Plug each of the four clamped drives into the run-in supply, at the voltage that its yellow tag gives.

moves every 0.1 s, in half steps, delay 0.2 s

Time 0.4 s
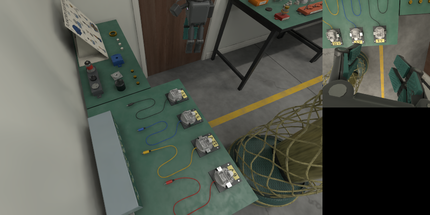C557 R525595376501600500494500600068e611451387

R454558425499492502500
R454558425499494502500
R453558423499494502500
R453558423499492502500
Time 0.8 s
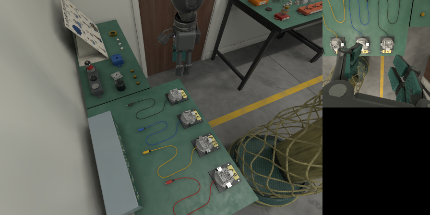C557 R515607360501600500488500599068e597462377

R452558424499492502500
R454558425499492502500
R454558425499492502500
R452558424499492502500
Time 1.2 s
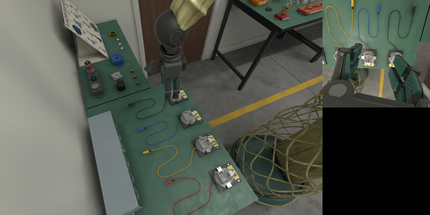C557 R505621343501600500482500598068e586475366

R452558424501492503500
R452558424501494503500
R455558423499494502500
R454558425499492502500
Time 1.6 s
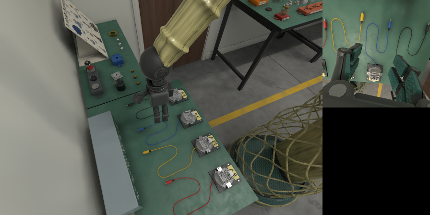C557 R495634326501600501477499597068e576491355

R455556428499492502500
R462548436499494502500
R470538450499494502500
R480522469
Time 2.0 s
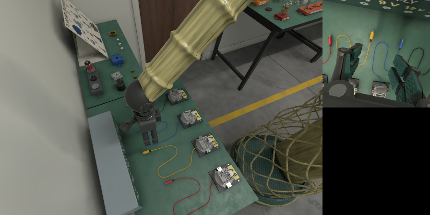C557 R485646310501600500472500596068e570509346

hold
hold
hold
R500504500500500500460
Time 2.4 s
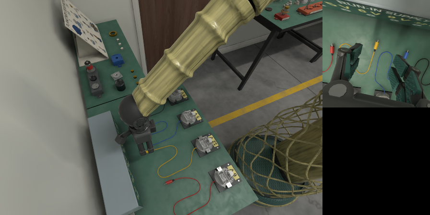C557 R483649307500600500470500596068e568514344

R503526499500500500460
R506552501500500500460
R508576502500500500473
R509588500
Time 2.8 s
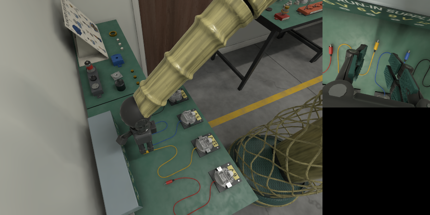C557 R484655307501600500470500596026e567518343

R509582500
R506566501
R504544502
R502528501
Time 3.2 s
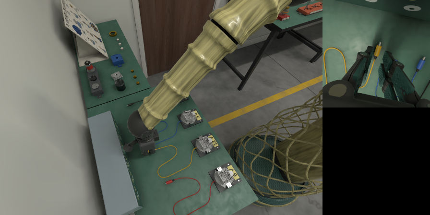C557 R485673307501600500470500596022e564530342

R500512500
hold
hold
R500500500500500500477
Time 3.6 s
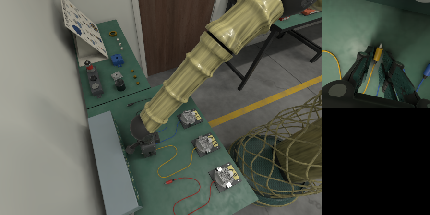C557 R486676307500600500470500596022e564533342

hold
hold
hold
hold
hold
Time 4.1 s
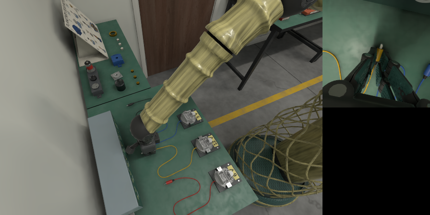C557 R486676307500600500470500596010e564533342

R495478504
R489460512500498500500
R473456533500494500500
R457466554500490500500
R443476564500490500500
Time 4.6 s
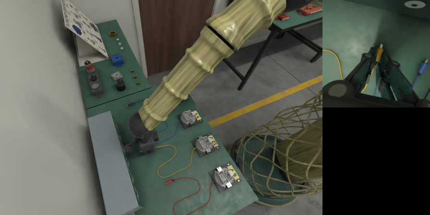C557 R484671309500600500469500595011e564529345

R439486563500490500500
R443492542500492500500
R454494518500494500500
R467496503
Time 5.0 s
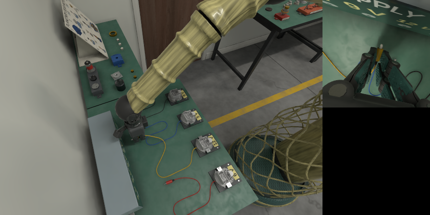C557 R471666322501600500462500593010e560534354

R481500497501500503500
R493500496
hold
hold
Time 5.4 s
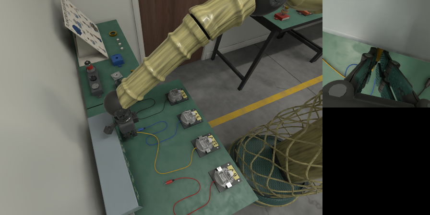C557 R465666323500600500461500592010e559539354

hold
R495500497
R489500494
R488500493
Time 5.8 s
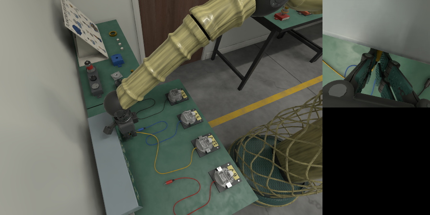C557 R464666323500600500461500592010e559540354

R485500494
R483500493
R481500492
R483500493
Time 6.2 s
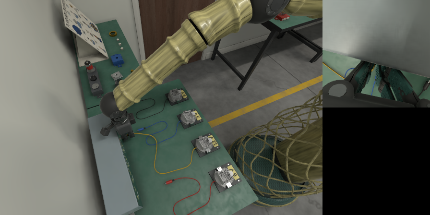C557 R462666322501600500461500592010e559544353

hold
hold
R498500499
R504500502
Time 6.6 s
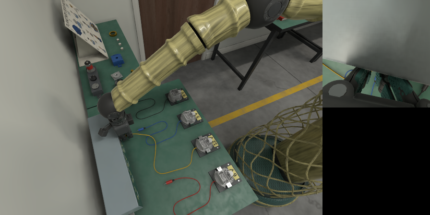C557 R460666321501600500461500592010e558546353

hold
hold
R503500499500500500512
hold
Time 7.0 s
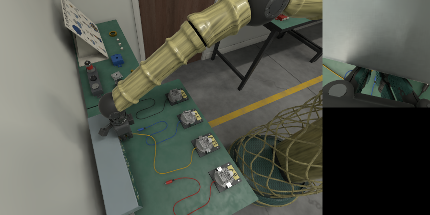C557 R461666321500600500461500592010e559544353

R502498501
hold
hold
hold
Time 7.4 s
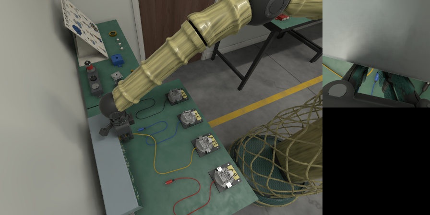C557 R461666321500600500461500592022e559544353

R507488504
R513474509
R521468525500502500500
R527474539
R523486542
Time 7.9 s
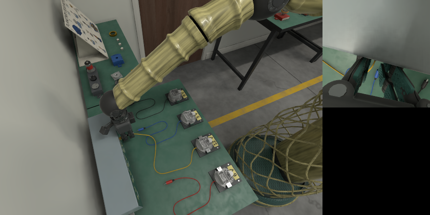C557 R463662323499600500461500592022e559536355

R516496534499502497500
R507500520
hold
R501500498
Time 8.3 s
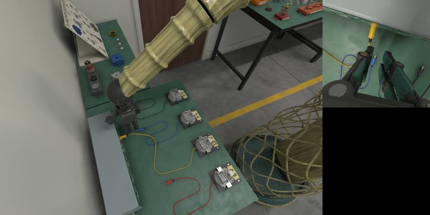C557 R467660331500600500462500593022e560530359

hold
R504502500
R517512507
R532522513
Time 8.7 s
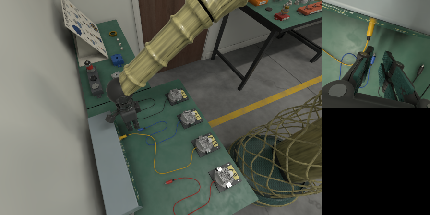C557 R467660332500600500462500593022e560529360

R540526515
R539528516
R529534513500502500500
R517538507
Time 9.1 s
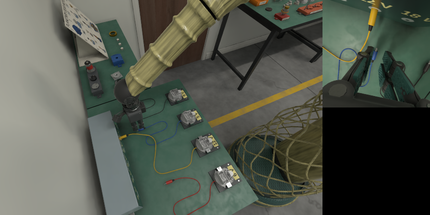C557 R474665334500600500462500593022e560526361

R509538500
R506532497
R504524497
R503520499
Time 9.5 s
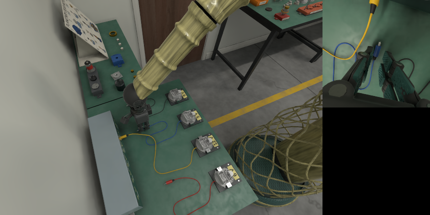C557 R478673335500600500463500593022e559530361

R500512500
hold
R500502500
hold
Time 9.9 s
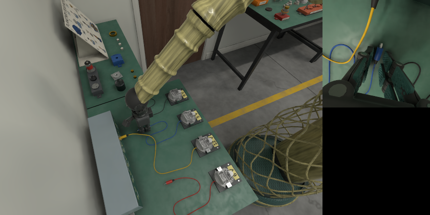C557 R478676335500600500463500593022e559532361

R502502501500500500478
hold
hold
R501500498
hold
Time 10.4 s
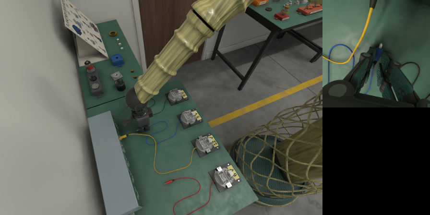C557 R478677336500600500463500593010e559532360

hold
R501476498
R500450496
R502426483e513446500
R508424464500498500500
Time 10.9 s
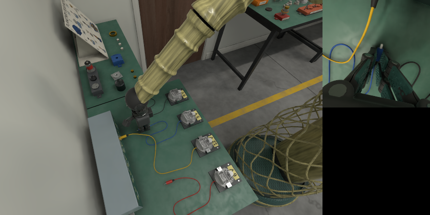C557 R478673335500600500463500593010e560528361

R513446434
R515474408
R517492398
R517498396500498500500
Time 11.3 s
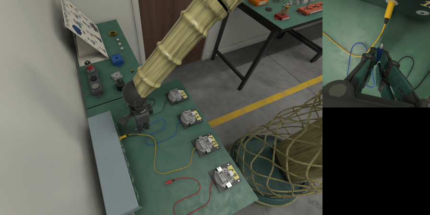C557 R480660324500600500462500593010e564520353

R519500397
R519502397500498500500e508522452
R514506398e497534476
R509514407e492544489
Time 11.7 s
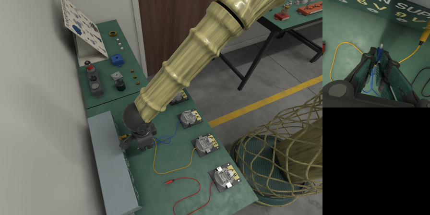C557 R484659301500600500461500592010e567523340

R499528434e488554496
R490536460e489558494
R485524481
R487508491
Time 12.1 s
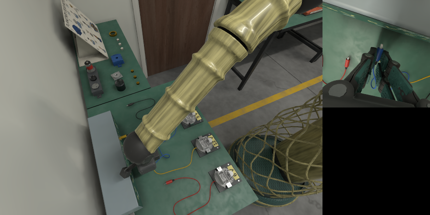C557 R485664284500600501461500592010e565535338

R491498495
hold
hold
hold
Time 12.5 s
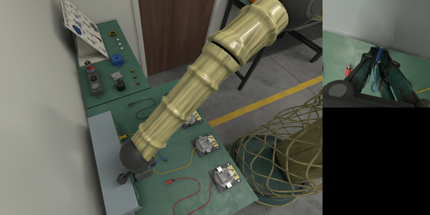C557 R483666282500600500461500592010e564538337

R494498499
R487498495
R483500493
R483502493
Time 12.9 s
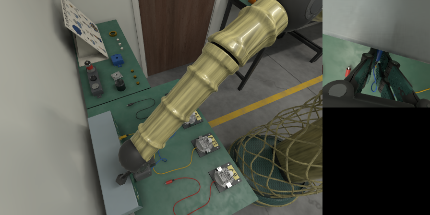C557 R481666281500600500461500592010e564539337

R483500493
R483498493
R485500494
R487500495
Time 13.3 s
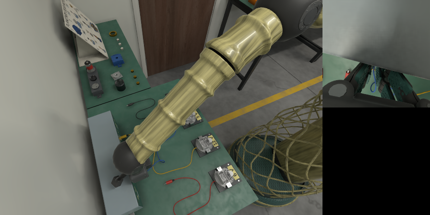C557 R479666280501600501461500592010e564544336

hold
hold
R498500499
R502500501
R504500502
